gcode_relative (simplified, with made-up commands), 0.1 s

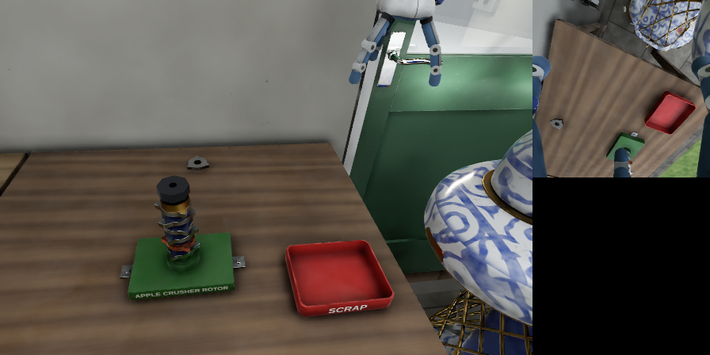R 275 -204 272, 0 0 -100, 0 100 0, 142, tips 0 -82 147, 71 41 147, -71 41 147. Base. Camera 544 389 478, -8 -79 -61, -100 6 6

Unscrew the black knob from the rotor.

M100 (base) 4.9 -16.0 1.7
